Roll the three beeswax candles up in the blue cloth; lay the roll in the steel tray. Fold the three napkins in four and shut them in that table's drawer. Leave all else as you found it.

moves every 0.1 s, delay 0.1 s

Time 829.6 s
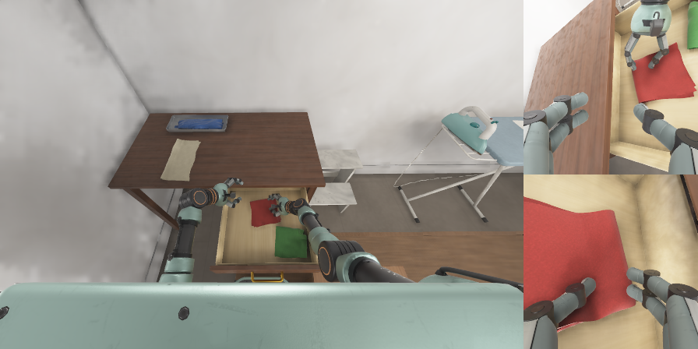C554 R513718356448573545500448585037t500473645i512527647m488527647e550624270 L473670349553566553500562422054t500536645i512465646m488465647e441631239 E500555

R512504499500501496500t500495501
R512504499500502496500t500494501
R512504499500502496500
R512504499500502496500
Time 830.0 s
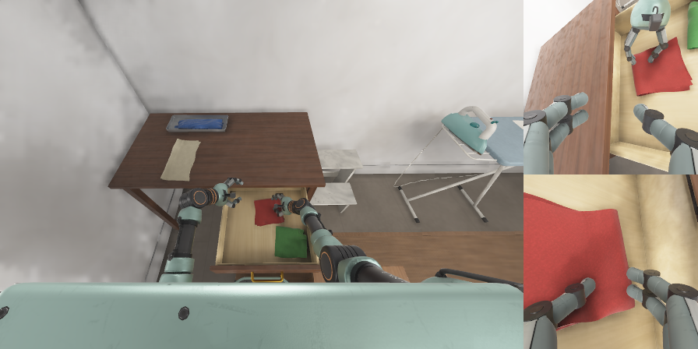C554 R519718356453576546500448586037t500473645i512527647m488527647e551625268 L473670349553566553500562422054t500536645i512465646m488465647e441631239 E500555

R513504499500502496500t500494502
R513504499500502496500
R513504499500502496500t500493502
R513503498500502496500
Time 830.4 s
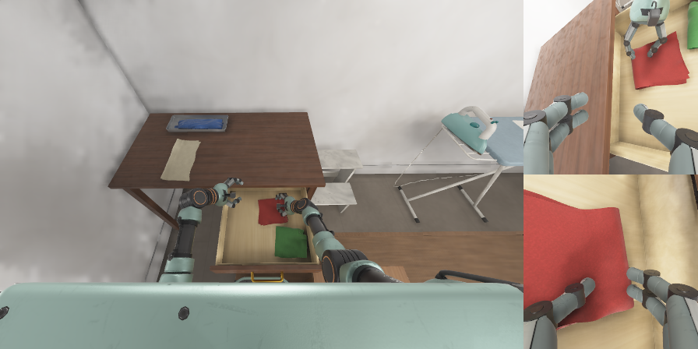C554 R523717357458578547500448586038t500472645i512527647m488527647e552626265 L473670349553566553500562422054t500536645i512465646m488465647e441631239 E500555

R513503498500502496500
R513503499500502496500
R512503499500501496500t500494501
R512503498499501496500
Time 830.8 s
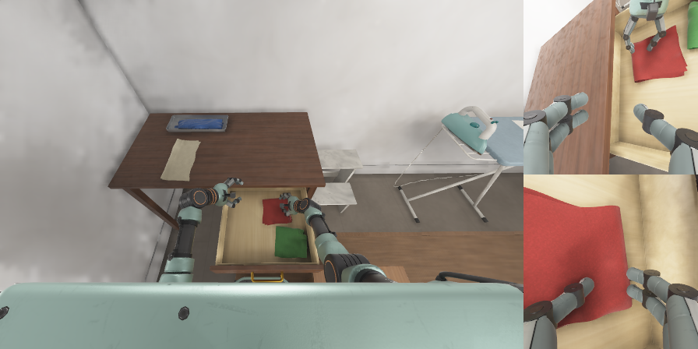C554 R529717357463580548500449586039t500471646i512527647m488527647e553627263 L473670349553566553500562422054t500536645i512465646m488465647e441631239 E500555

R512503498499502496500
R511503499500502496500
R511502499500502496500t500496500
R511502499500502497500
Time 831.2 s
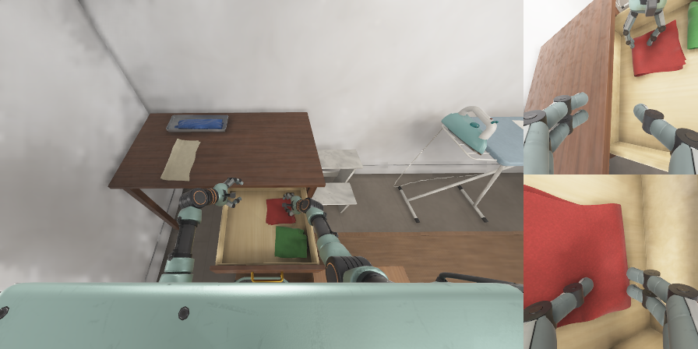C554 R534717357469582548500449586041t500469646i512527647m488527647e554628262 L473670349553566553500562422054t500536645i512465646m488465647e441631239 E500555

R510503499500501497500t500497500
R510502499500501497500
R509502499500501497500t500498501
R508502499500501497500t500499501
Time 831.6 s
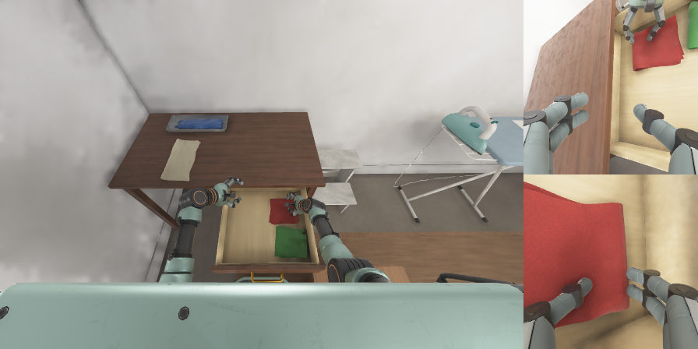C554 R538717357473583548499450586041t500469646i512527647m488527647e555628261 L473670349553566553500562422054t500536645i512465646m488465647e441631239 E500555

R508502499500501497500
R507502499500502498500t500499500
R506502499500501498500t500499500
R505502499500501498500t500499500
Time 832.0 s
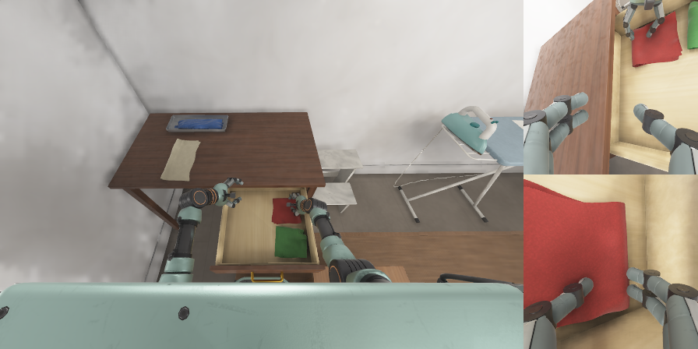C554 R541717357476584549499450587040t500470646i512527647m488527647e556628260 L473670349553566553500562422054t500536645i512465646m488465647e441631239 E500555

Rt500499500
R501501500
Rt500500501
hold
hold
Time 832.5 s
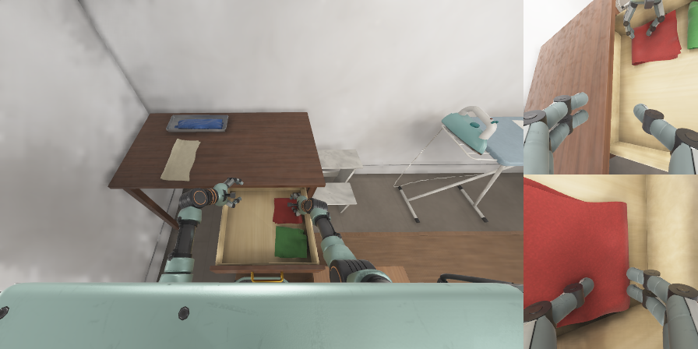C554 R542717357477584549499450587039t500471646i512527647m488527647e556628260 L473670349553566553500562422054t500536645i512465646m488465647e441631239 E500555

R499494498t500499500
R498488497
R498484496t500500499
R497481495t500497500i500504500m500504500
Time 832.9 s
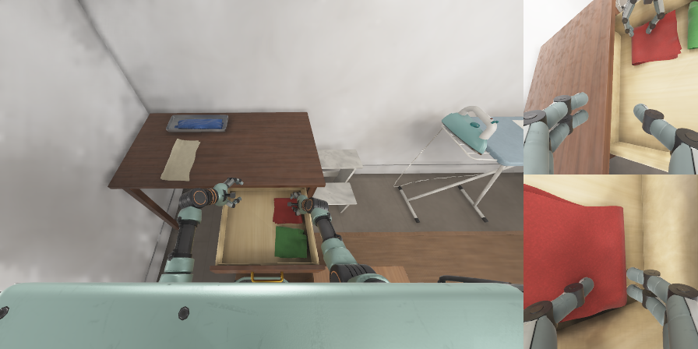C554 R542711355477584549499450587039t500471646i512527647m488527647e556629256 L473670349553566553500562422054t500536645i512465646m488465647e441631239 E500555

R496480494501499502500t500497500
R496479494501498503500
R495478493501497504500
R494477493502497504500
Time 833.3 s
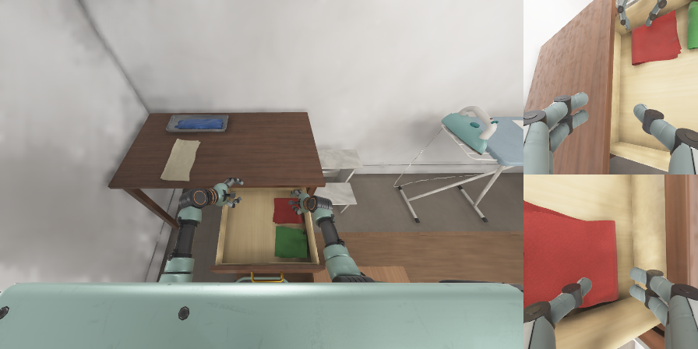C554 R540703353473583549499449586046t500468646i512531647m488531647e556630249 L473670349553566553500562422054t500536645i512465646m488465647e441631239 E500555

R494477493502498504500
R493477494501498504500t500497500i500504500m500504500
R491476495502497504500
R489475496503497505500i500503500
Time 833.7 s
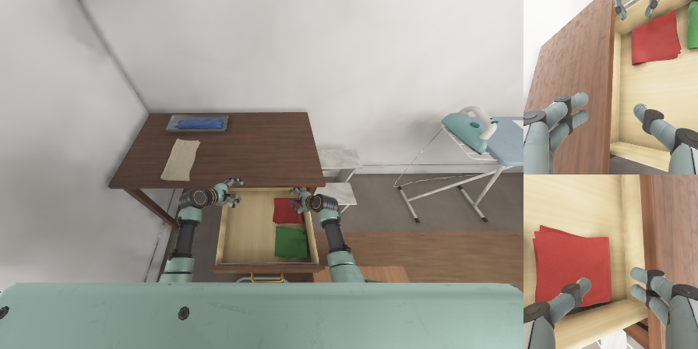C554 R537690350465579550499446584051t500466646i512534647m488534647e556631243 L473670349553566553500562422054t500536645i512465646m488465647e441631239 E500555

R488476495503497505500
R487476496503496505500t500499500
R487477496503496505500
R488479498503497505500t500498500i500501500m500501500
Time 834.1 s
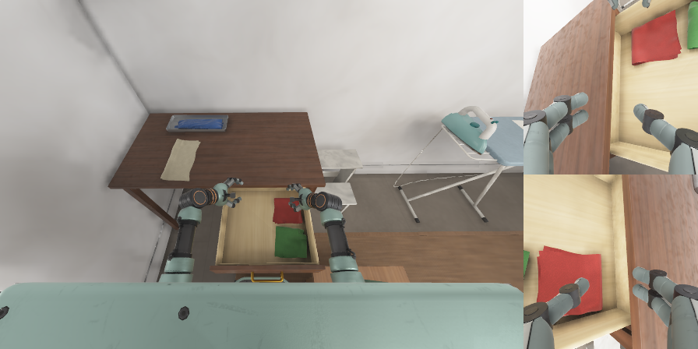C554 R531679349457574552499442582052t500465646i512534647m488534647e556631240 L473670349553566553500562422054t500536645i512465646m488465647e441631239 E500555

R489483499503497505500
R489486500502497504500
R490487500502497504500i500501500
R490488500502498503500
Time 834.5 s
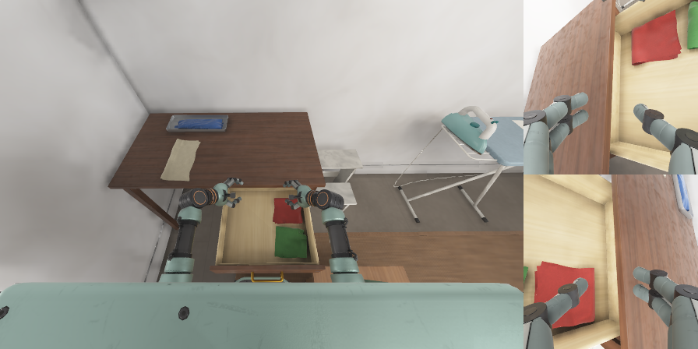C554 R527673349450569552499439580054t500463646i512535647m488535647e555631239 L473670349553566553500562422054t500536645i512465646m488465647e441631239 E500555

R492490500501498503500
R493492500501498502500
R496496500501499501500
hold
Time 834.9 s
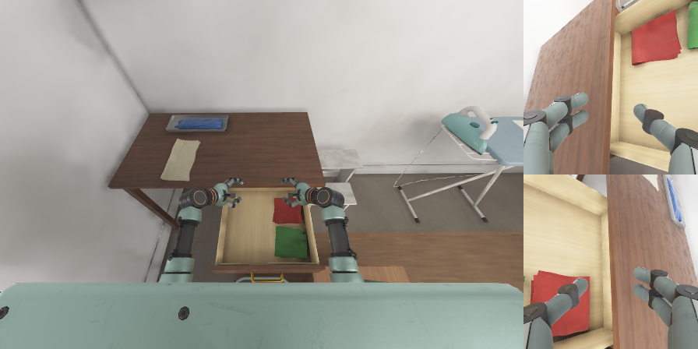C554 R525670349447567552500439579055t500463646i512535647m488535647e554631239 L473670349553566553500562422054t500536645i512465646m488465647e441631239 E500555

hold
hold
B500505500
B500513500
B500522500
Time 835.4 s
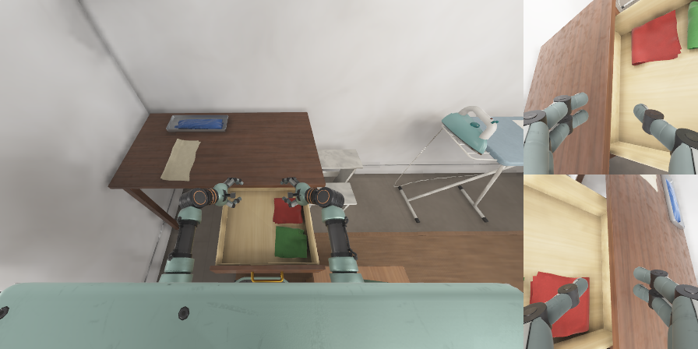C554 R524670349447567552500438579055t500463646i512535647m488535647e552631239 L472670349553567553500562422054t500536645i512465646m488465647e439631239 E500555

B500531500
B500540500
R500500499 B500548500
B500553499
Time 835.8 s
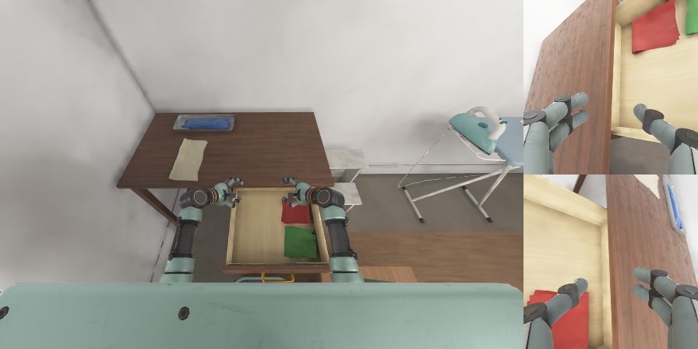C554 R527669349447567552499439579055t500463646i512535647m488535647e557630239 L475670349553566553501562422054t500536645i512465646m488465647e443630239 E500555

B500558499
B500561500
B500565500
B500567500
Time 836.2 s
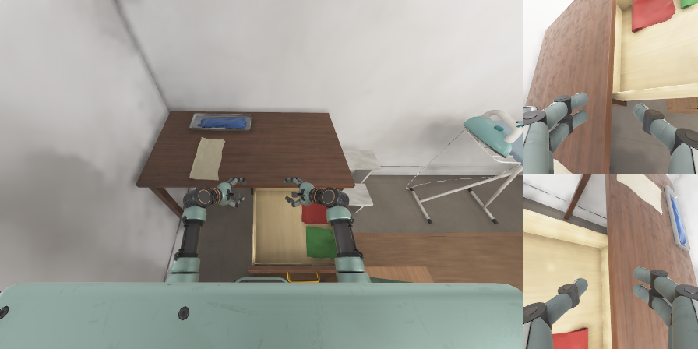C554 R531669349447567552500439579055t500463646i512535647m488535647e562630239 L479669349553566553500562422054t500536645i512465646m488465647e448630238 E500555

B499569500
B499568500
B500567500
B500562500
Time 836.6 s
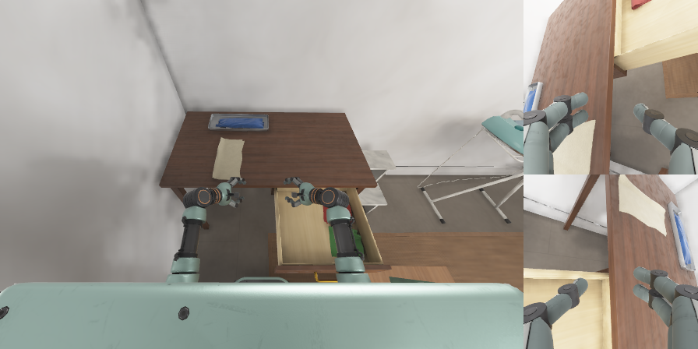C554 R532668349448567552499438579055t500463646i512535647m488535647e568630239 L480669349553566553501562422054t500536645i512465646m488465647e455630239 E500555

B500558499
B500553499
B500547500
B500539500
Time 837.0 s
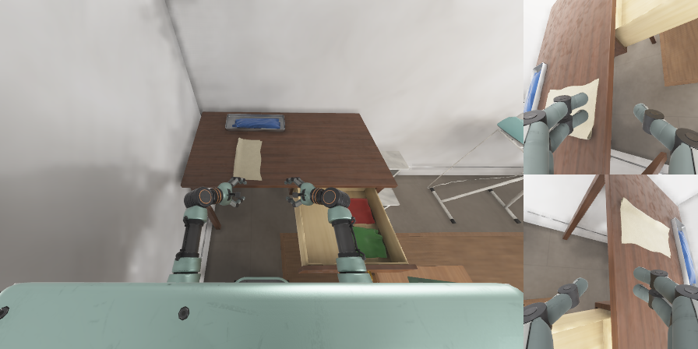C554 R532669349447567552500439579055t500463646i512535647m488535647e564630239 L480669349553566553500562422054t500536645i512465646m488465647e451630239 E500555

B500530500
B500522500
B500516500
hold
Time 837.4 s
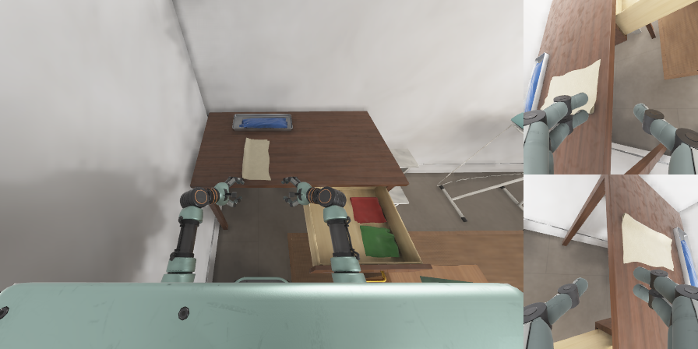C555 R526669349447567552499439579055t500463646i512535647m488535647e557629239 L474669349553566553500562422054t500536645i512465646m488465647e443629238 E500555

hold
hold
hold
hold
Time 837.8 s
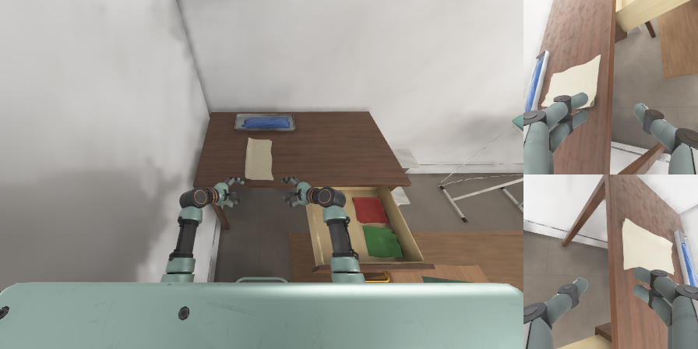C554 R526669349447567552500439579055t500463646i512535647m488535647e555629239 L473669349553566553500562422054t500536645i512465646m488465647e442629238 E500555

hold
hold
hold
hold
